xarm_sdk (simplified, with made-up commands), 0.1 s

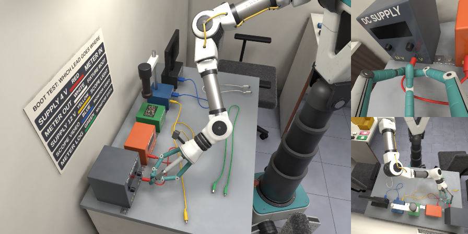R 622 114 840, 81 21 -55, -32 -62 -71, 10, tips 0 -8 199, 3 5 196, 18 -10 179. Base. Camera 624 592 1635, -12 -69 -71, -99 16 0
arm.set_servo_cartesian([622.0, 114.0, 840.2, -127.5, -25.9, -56.7])
arm.set_gripper_position(50)
arm.move_thumb(0.0, -8.3, 198.9)
arm.move_index(2.7, 5.1, 195.6)
arm.move_middle(18.0, -10.1, 178.6)
base.move(0.0, 0.0, 0.0)

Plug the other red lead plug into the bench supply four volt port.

arm.set_servo_cartesian([623.9, 112.9, 840.1, -127.5, -25.9, -56.7])
arm.set_gripper_position(32)
arm.move_thumb(0.0, -2.1, 196.7)
arm.move_index(-4.7, -4.1, 191.2)
arm.move_middle(17.9, -10.0, 178.6)
base.move(0.1, 0.0, 0.0)
